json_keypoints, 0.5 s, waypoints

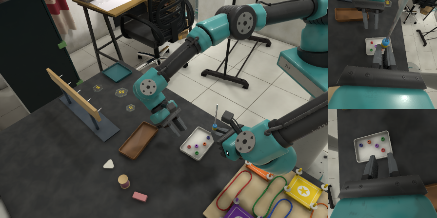R 752 31 66, -38 64 -67, 86 51 -1, 27. L 661 143 139, 30 -83 -48, -94 -35 0, 8. Camera 898 520 736, -14 -67 -73, -95 30 -9
{"right": {"points": [798.0, -45.7, 146.4, 732.0, 19.1, 66.4, 772.4, 42.8, 66.0]}, "left": {"points": [624.6, 242.0, 196.0, 647.6, 138.0, 138.9, 674.2, 147.8, 138.8]}}

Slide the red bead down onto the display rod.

{"right": {"points": [773.5, -4.4, 122.4, 709.6, 61.6, 42.4, 745.7, 82.8, 42.0]}, "left": {"points": [624.6, 242.0, 195.8, 651.4, 139.4, 138.6, 670.5, 146.5, 138.6]}}
